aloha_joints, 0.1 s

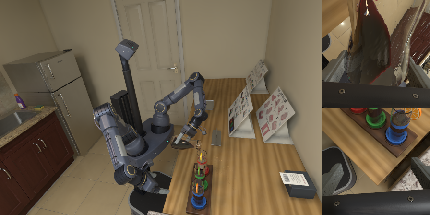R joints 28 21 -9 89 28 73 -117, 451 -365 231, 24 61 -76, 93 -36 0, 110. L joints 20 46 49 105 -3 51 17, 366 -38 202, -33 -68 -66, -5 -68 73, 87. Torso joints 570. Base. Camera 908 -803 991, -57 67 -48, 80 59 -13
[0.344, 0.804, 0.856, 1.841, -0.058, 0.884, 0.294, 0.79, 0.494, 0.358, -0.165, 1.548, 0.485, 1.275, -2.044, 1.00, 0.570, 0.000, 0.000, 0.000]

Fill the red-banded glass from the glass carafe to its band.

[0.346, 0.809, 0.861, 1.822, -0.040, 0.916, 0.300, 0.70, 0.494, 0.358, -0.165, 1.548, 0.485, 1.275, -2.045, 1.00, 0.570, 0.000, 0.000, 0.000]
